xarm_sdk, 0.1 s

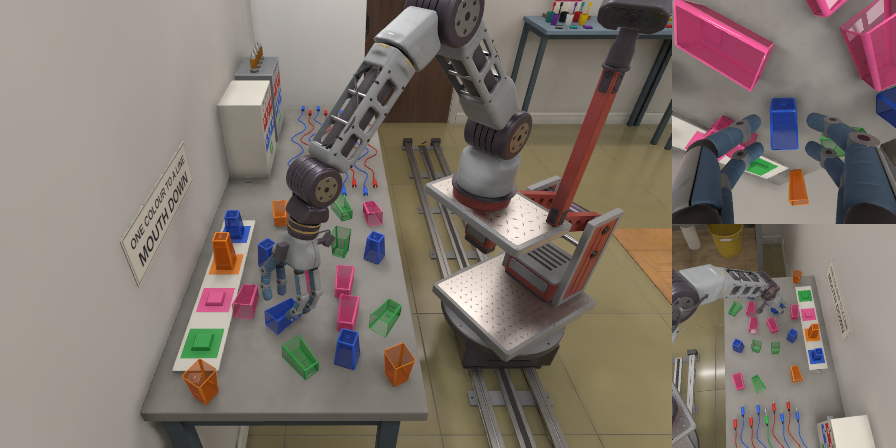R 954 124 53, 33 10 -94, -27 96 0, 50, tips 18 -33 147, 18 33 147, -18 33 147, -18 -33 147. Base. Camera 1152 667 680, -39 -69 -61, -87 50 0
arm.set_servo_cartesian([953.5, 124.0, 52.8, 179.8, 20.0, -164.3])
arm.set_gripper_position(339)
arm.move_thumb(18.4, -32.9, 146.8)
arm.move_index(18.4, 33.3, 147.1)
arm.move_middle(-18.4, 33.0, 146.9)
arm.move_ring(-18.4, -32.9, 147.0)
base.move(0.0, 0.0, 0.0)

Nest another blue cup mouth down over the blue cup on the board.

arm.set_servo_cartesian([956.2, 124.7, 35.8, 179.7, 19.9, -164.4])
arm.set_gripper_position(274)
arm.move_thumb(18.4, -27.9, 146.8)
arm.move_index(18.4, 27.3, 147.1)
arm.move_middle(-18.4, 28.0, 146.9)
arm.move_ring(-18.4, -26.9, 147.0)
base.move(0.0, 0.1, 0.0)
